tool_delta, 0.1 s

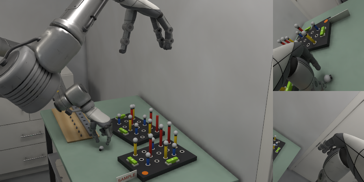R 18 228 940, 0 100 0, 92 0 40, 104, tips 9 -10 133, 25 112 135, 7 113 135, -11 113 131. L -148 748 1368, 4 100 9, -93 0 38, 17, tips 15 -27 134, 16 -74 136, 7 -47 80, -11 -44 71. Base. Camera 792, 0 36 93, 100 0 0

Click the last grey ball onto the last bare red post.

R500500500 L498499496501511500499t500501500i499501500m500501500r500500499 B500500500
